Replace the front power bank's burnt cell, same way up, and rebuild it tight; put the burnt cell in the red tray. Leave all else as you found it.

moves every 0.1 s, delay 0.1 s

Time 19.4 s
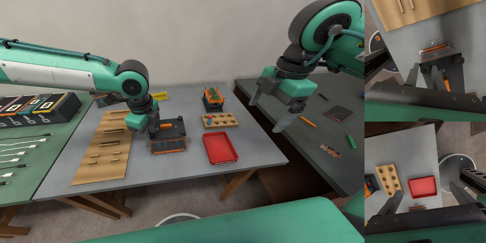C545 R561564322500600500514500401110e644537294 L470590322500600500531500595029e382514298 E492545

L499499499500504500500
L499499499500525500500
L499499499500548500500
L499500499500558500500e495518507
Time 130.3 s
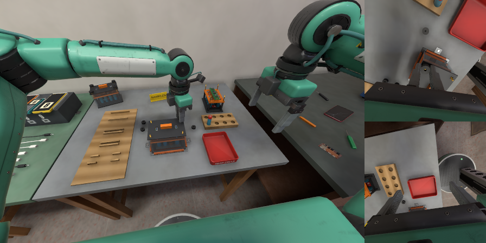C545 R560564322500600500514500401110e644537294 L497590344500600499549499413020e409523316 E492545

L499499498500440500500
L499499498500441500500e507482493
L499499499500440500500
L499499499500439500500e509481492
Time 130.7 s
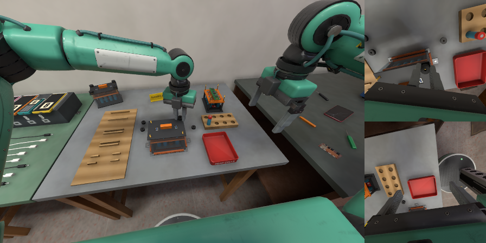C545 R560564322500600500514500401110e644537294 L497590344500600499599500483020e411516313 E492545

L499499498500440500500
L500500498500440500500e512480491
L499500498500441500500
L499500498500440500500e515480490
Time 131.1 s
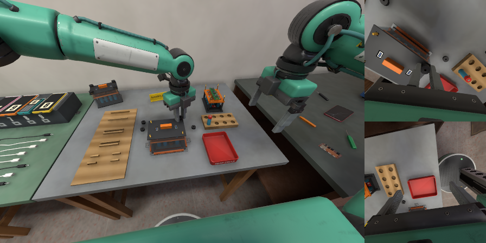C545 R560564322500600500514500401110e644537294 L497590344500600499574500567020e415507309 E492545

L499500499500444501500
L499500499500465501500
L499500498500488500500
hold
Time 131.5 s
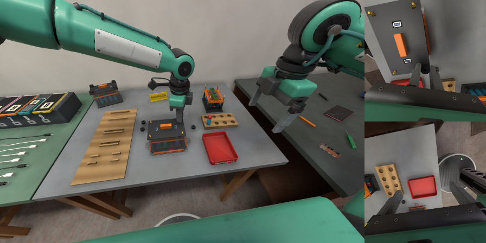C545 R560564322500600500514500401110e644537294 L496590345500600500519501598020e419500305 E492545

hold
L499500498500501500510
L499500498500501500509
hold
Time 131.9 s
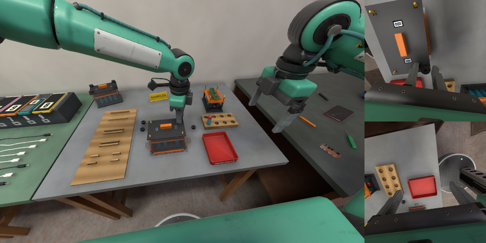C545 R560564322500600500514500401110e644537294 L496590344500600499519501598030e419499305 E492545

L500498499500500500500
L500498499500504500500
L499499499500525500500e495509506
L499500499500547500500
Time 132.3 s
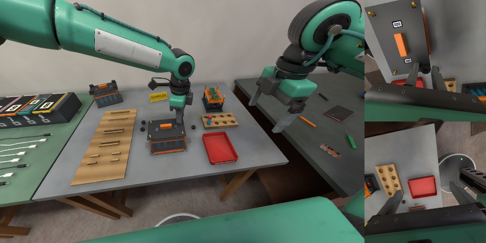C545 R560564322500600500514500401110e644537294 L497590344500600499521501598029e419500305 E492545

L499500500500557500500e486522512
L499499500500559500500
L499499499500559500500e490522511
L499499499500560500500
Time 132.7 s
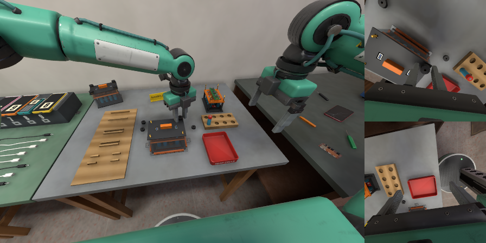C545 R560564322500600500514500401110e644537294 L497590344500600499590501544029e414508310 E492545

L499499499500559500500e492520509
L499500499500560500500
L499499499500560500500e494519508
L499499499500560500500
